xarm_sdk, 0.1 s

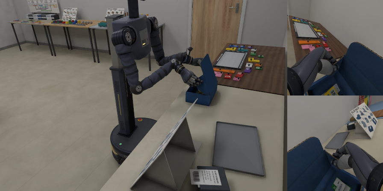R 546 -89 913, 84 19 -50, 26 -96 7, 0, tips 17 41 124, 23 55 126, 4 53 125, -12 50 121, -27 49 109. L 559 145 914, 82 -28 -50, -36 -93 -7, 0, tips 15 -39 124, 17 -52 126, 4 -51 125, -12 -47 120, -27 -48 109. Base. Camera 803 -1411 1543, -40 78 -48, 90 43 -6
right.set_servo_cartesian([546.3, -89.4, 912.6, 172.5, -59.6, 21.7])
right.set_gripper_position(0)
right.move_thumb(16.6, 40.9, 124.3)
right.move_index(22.8, 54.5, 126.5)
right.move_middle(4.0, 52.8, 125.4)
right.move_ring(-12.3, 50.0, 121.0)
right.move_little(-27.4, 49.4, 108.8)
left.set_servo_cartesian([559.0, 145.1, 914.4, -172.0, -59.6, -28.0])
left.set_gripper_position(0)
left.move_thumb(15.3, -38.8, 123.9)
left.move_index(16.6, -52.2, 125.8)
left.move_middle(3.9, -50.6, 125.2)
left.move_ring(-12.0, -46.8, 120.4)
left.move_little(-26.7, -48.1, 109.3)
base.move(0.0, 0.0, 0.0)

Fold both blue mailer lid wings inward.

right.set_servo_cartesian([535.1, -84.4, 893.6, 170.0, -62.2, 24.9])
right.move_thumb(18.1, 62.7, 114.4)
right.move_index(19.7, 37.9, 119.5)
right.move_middle(4.4, 47.4, 122.6)
right.move_ring(-12.1, 49.2, 120.8)
left.set_servo_cartesian([547.0, 141.7, 893.6, -169.4, -62.2, -31.0])
left.move_thumb(16.0, -59.8, 115.0)
left.move_index(19.4, -35.0, 118.7)
left.move_middle(4.4, -46.0, 122.9)
left.move_ring(-11.9, -47.1, 120.3)
left.move_little(-26.8, -48.1, 109.3)
base.move(0.1, 0.0, 0.0)
